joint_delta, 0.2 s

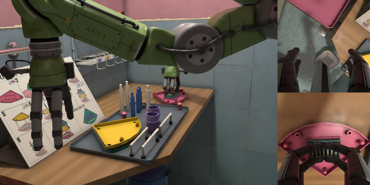R joints 20 25 28 35 35 -108 -89, 581 -378 29, 0 1 -100, -23 97 1, 1, tips 18 -9 130, 18 8 130, -18 9 130, -18 -8 130. L joints 46 -36 93 58 114 155 -156, 330 451 197, 0 0 -100, 71 -70 0, 126, tips 18 74 147, 18 -74 147, -18 -74 147, -18 74 147. Torso joints 761. Base. Camera -141 731 409, 63 -73 -27, -77 -64 -4

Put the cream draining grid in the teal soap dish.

R500501498498499502499506t500495500i500505500m500505500r500495500 B500500500
